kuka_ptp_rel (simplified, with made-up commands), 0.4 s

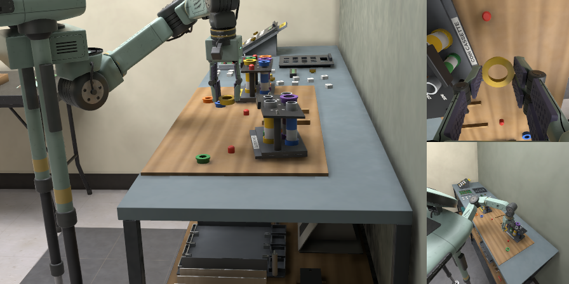R joints -12 116 71 106 62 104 33, 522 -299 149, 6 7 -100, -73 68 1, 42. Torso joints 572. Base. Camera -180 -1604 502, 43 85 -31, 89 -46 -5

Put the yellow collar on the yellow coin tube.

PTP_REL {A1 13.59, A2 3.19, A3 7.41, A4 -20.86, A5 4.67, A6 5.30, A7 9.00}
GRIP(32.6)
